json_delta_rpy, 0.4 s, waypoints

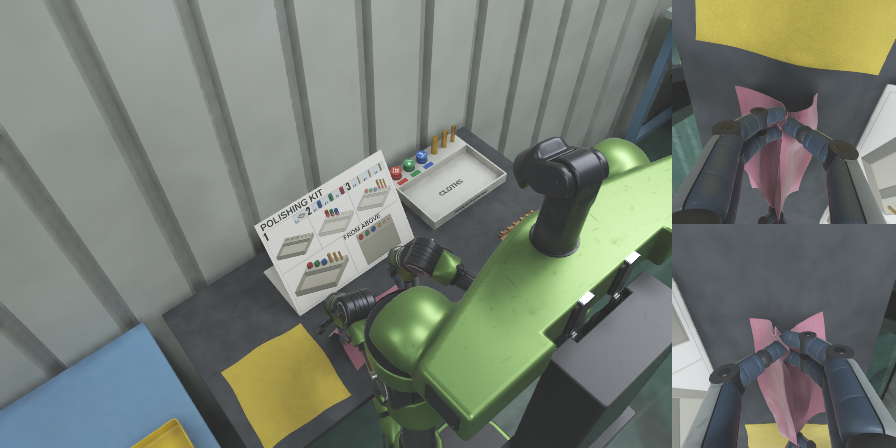R 425 -76 931, 0 0 -100, -100 1 0, 0, tips 0 -7 143, 12 6 145, -12 5 145. L 423 130 931, 0 0 -100, 100 -1 0, 0, tips 0 7 143, 12 -7 145, -12 -7 145. Base. Camera -210 513 2321, 52 -33 -78, -62 -78 -8

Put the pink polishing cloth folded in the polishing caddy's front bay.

{"right": {"position": {"x": 8.5, "y": -2.6, "z": 92.4}, "rotation": {"roll": 0.0, "pitch": 0.0, "yaw": 0.5}, "thumb": {"thumb_x": 0.0, "thumb_y": 10.2, "thumb_z": -4.9}, "index": {"index_x": 0.0, "index_y": -7.9, "index_z": -3.5}, "middle": {"middle_x": 0.0, "middle_y": -8.1, "middle_z": -3.6}}, "left": {"position": {"x": 9.2, "y": -2.2, "z": 93.1}, "rotation": {"roll": 0.0, "pitch": 0.1, "yaw": 0.0}, "thumb": {"thumb_x": 0.0, "thumb_y": -9.4, "thumb_z": -4.6}, "index": {"index_x": 0.0, "index_y": 8.1, "index_z": -3.2}, "middle": {"middle_x": 0.0, "middle_y": 8.1, "middle_z": -3.7}}, "base": {"forward": 0.2, "left": 0.6, "turn_left": 0.0}}
